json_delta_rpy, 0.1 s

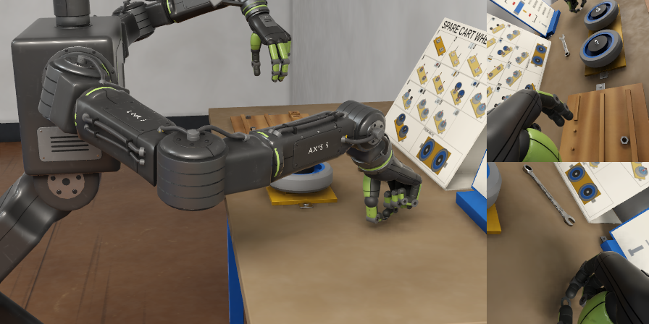R 542 -248 -1, 1 1 -100, 74 67 2, 3, tips 18 33 107, 18 58 108, 6 43 67, -10 41 60, -21 40 54. L 419 379 131, 0 0 -100, -51 86 0, 64, tips 15 -7 125, 24 -87 125, 6 -86 126, -10 -41 65, -21 -39 60. Base. Camera 200 -1458 508, 8 95 -31, 100 -9 -2

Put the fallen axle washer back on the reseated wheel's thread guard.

{"right": {"position": {"x": -0.1, "y": 2.0, "z": 15.9}, "grip": 0.00}}
